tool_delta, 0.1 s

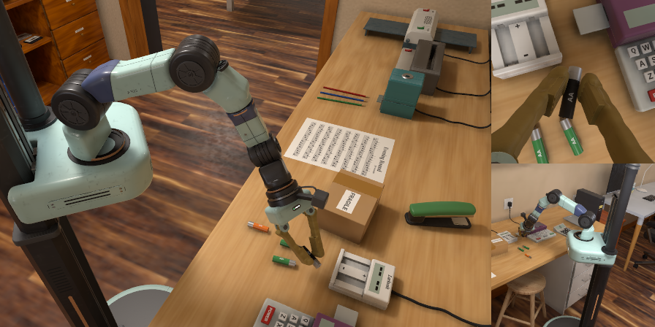R 129 620 442, 42 77 -48, -81 8 -58, 11. Camera 703, 0 66 75, 100 0 0

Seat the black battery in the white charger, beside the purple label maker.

R525468528521502473489
